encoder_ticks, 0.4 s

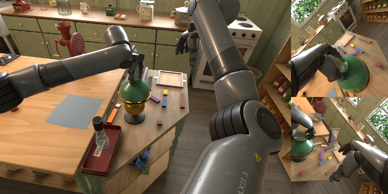R joints 77 49 -39 57 77 -77 -9, 761 -272 365, 1 0 -100, 88 48 1, 85, tips 17 -4 124, 28 97 125, 6 98 124, -17 98 121. L joints 81 18 -59 64 50 -72 49, 725 -69 261, -1 0 -100, -98 20 1, 51, tips 17 -8 124, 26 -76 125, 6 -75 125, -14 -68 121. Torso joints 669. Camera 136 -209 663, 75 11 -65, 18 -98 4
2929,2602,1601,2699,2929,1176,1946,85,17,-4,124,28,97,125,6,98,124,-17,98,121,2965,2257,1371,2774,2616,1223,2605,51,17,-8,124,26,-76,125,6,-75,125,-14,-68,121,669

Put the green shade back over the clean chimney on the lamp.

2928,2604,1601,2701,2929,1175,1948,85,17,-4,124,28,97,125,6,98,124,-17,97,121,2962,2258,1371,2778,2614,1224,2607,36,20,-37,120,25,-59,121,6,-64,122,-15,-68,121,669
